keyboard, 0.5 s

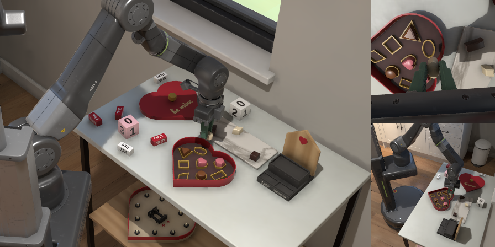R 137 1271 1432, 0 100 0, 47 0 88, 20. Base. Camera 1360, 4 65 76, 100 -6 0

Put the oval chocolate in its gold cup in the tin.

> a14 f25 s2 x6
